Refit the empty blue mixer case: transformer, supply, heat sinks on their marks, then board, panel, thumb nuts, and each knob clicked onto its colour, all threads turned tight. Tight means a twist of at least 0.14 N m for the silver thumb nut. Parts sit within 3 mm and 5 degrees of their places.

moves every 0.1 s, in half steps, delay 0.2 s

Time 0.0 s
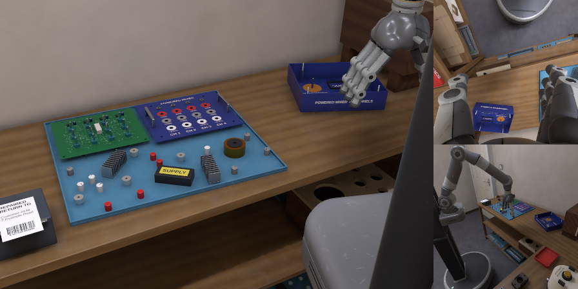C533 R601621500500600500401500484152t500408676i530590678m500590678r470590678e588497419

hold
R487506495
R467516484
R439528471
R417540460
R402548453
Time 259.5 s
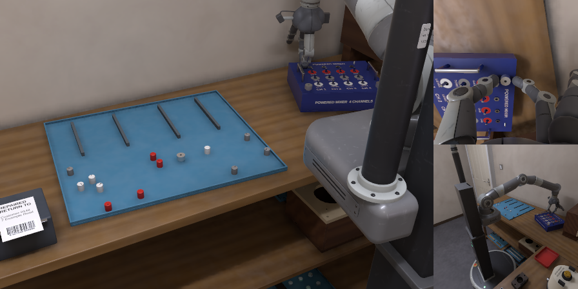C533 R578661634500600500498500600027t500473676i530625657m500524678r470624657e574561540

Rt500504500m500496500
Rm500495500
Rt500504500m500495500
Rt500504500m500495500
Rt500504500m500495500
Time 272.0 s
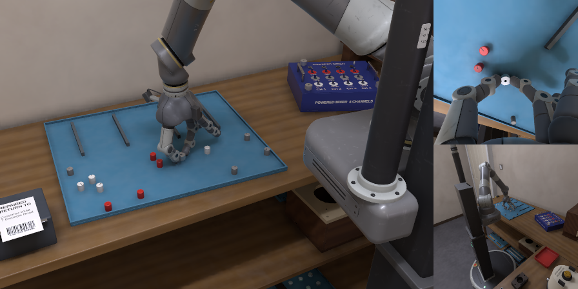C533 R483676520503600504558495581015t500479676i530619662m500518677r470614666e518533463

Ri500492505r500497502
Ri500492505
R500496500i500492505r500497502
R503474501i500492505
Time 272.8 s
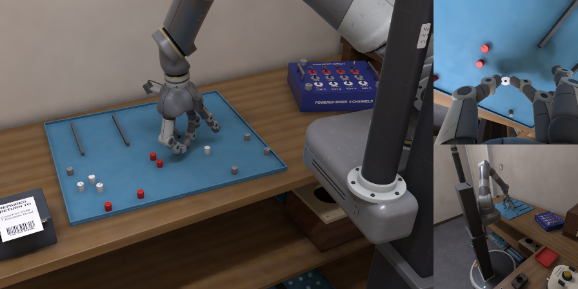C533 R484669521502600504557495582015t500480676i530599675m500518677r470607671e521529462

R591470576499468498500
R597486582499466498500
R598490583499464498500e544484562
R600490582499464498500e544488562
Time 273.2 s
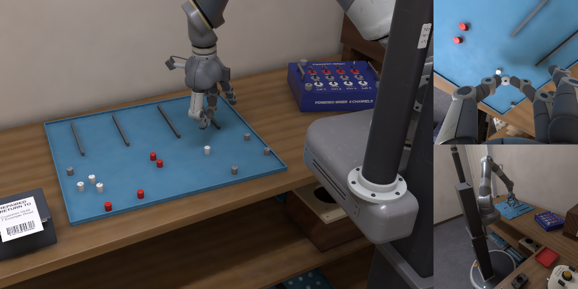C533 R501658536501600505538495592015t500480676i530594676m500518677r470607671e532519470

R598490583500466500500e550490563
R597492582500466500500e552492562
R598490583502466499500e552496559
R596488584502466499500e554500558
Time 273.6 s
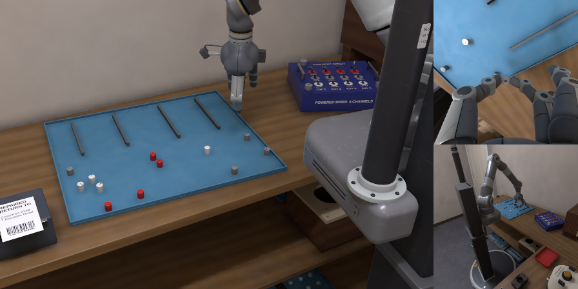C533 R524656554500600504512496599015t500480676i530594676m500518677r470607671e543516484

R598490583500464500500e554504558
R597490582500464500500e554508558
R597490582500466500500e554512555
R597490582500466500500e554516555
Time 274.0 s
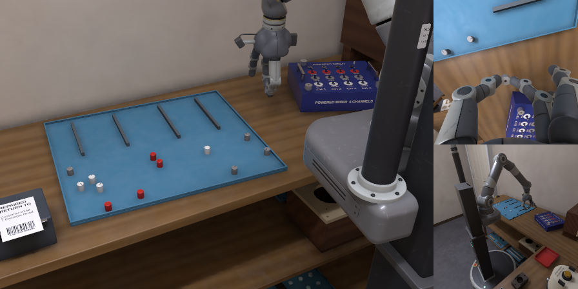C533 R545654572499600504484495599015t500480676i530594676m500518677r470607671e555516497

R598490583500466500500e557520555
R598490583503464501500e558524553
R597492582503464501500
R598490583502466499500
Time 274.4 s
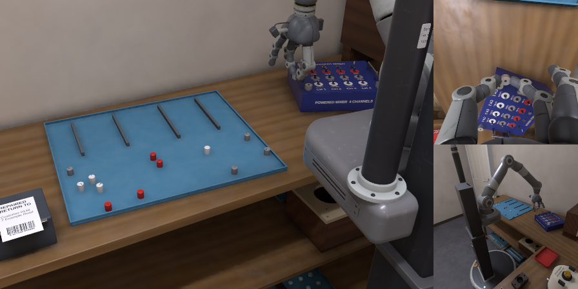C533 R567652591498600504458496591015t500480676i530594676m500518677r470607671e568520510

R598490583500466500500
R597490582500464500500
R597490582503464501500
R597490582503466501500
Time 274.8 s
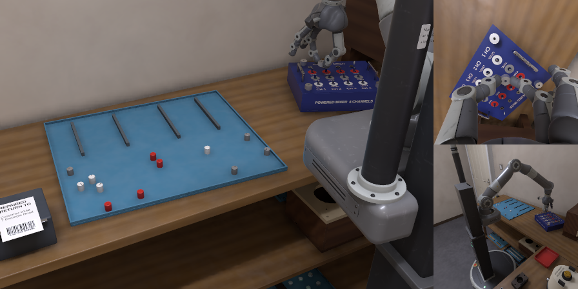C533 R589650609497600503435496576015t500480676i530594676m500518677r470607671e582527522

R597492582502466499500
R588492576502468499500
R576494565501472502500
R549504544503482501500
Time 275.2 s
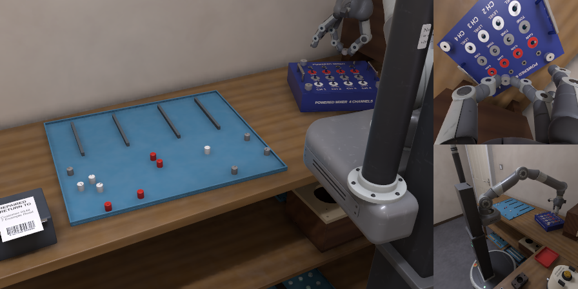C533 R611648627496600502417496556015t500480676i530594676m500518677r470607671e596541533

R526514524502492499500
R505510511502496499500
R502506506
hold
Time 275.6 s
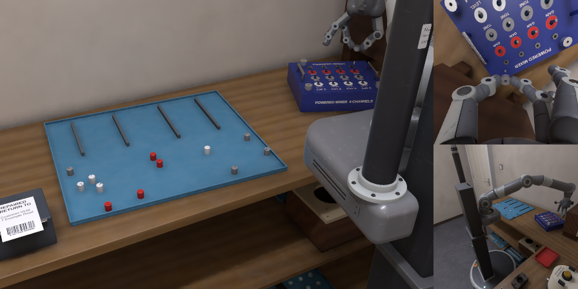C533 R620649635495600501411495545015t500480676i530594676m500518677r470607671e605556540

hold
hold
hold
hold
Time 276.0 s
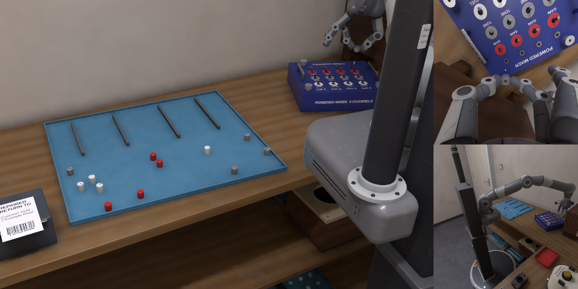C533 R621650636496600502411495545015t500480676i530594676m500518677r470607671e605557540

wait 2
R500520500
R498538501
R498540501
R498528501500498500500
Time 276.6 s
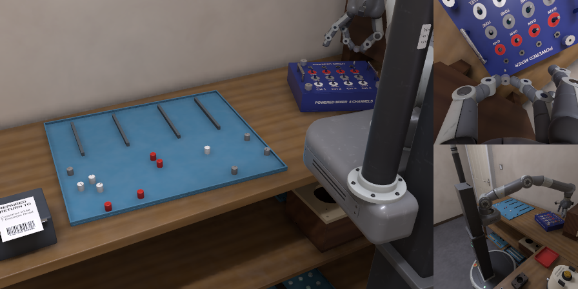C533 R620651636496600502411495545015t500480676i530594676m500518677r470607671e605558540

R500524500
R500522500
R500514500
hold
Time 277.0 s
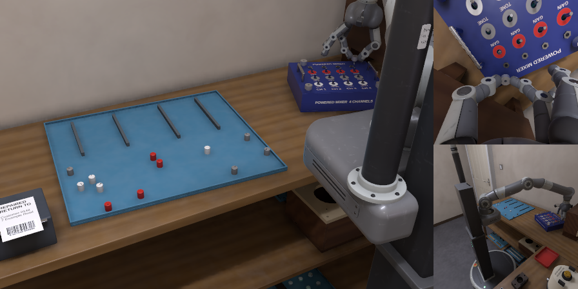C533 R620659636496600502411495544015t500480676i530594676m500518677r470607671e605562542

R500502500
hold
Rt500509497m500487496
R500500500t500503499m500496499
Rt500499500m500501500
Rt500498500m500502500
Rt500497500m500503500
